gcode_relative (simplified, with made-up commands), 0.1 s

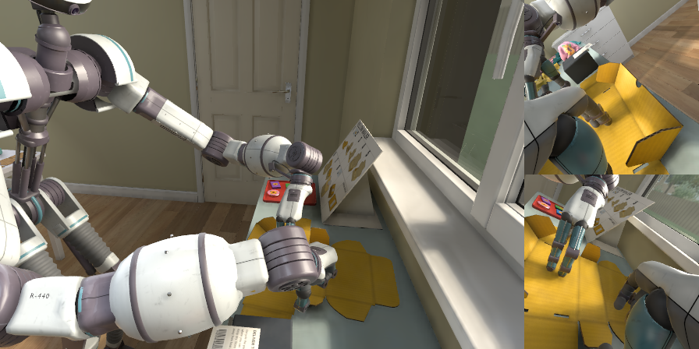R 835 -131 843, 8 19 -98, 38 90 21, 36, tips 24 19 142, 23 97 143, 9 54 93. L 733 66 819, 2 -2 -100, 0 100 -2, 119, tips 21 12 152, 29 -123 156, 4 -133 153. Base. Camera 858 -682 1346, -24 89 -39, 96 27 1

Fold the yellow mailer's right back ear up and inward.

T1 G91 G1 X0.0 Y-1.5 Z-5.9 A0.0 B0.0 C0.0 S36.6
T2 G91 G1 X0.0 Y0.0 Z0.0 A0.0 B0.0 C0.0 S104.2
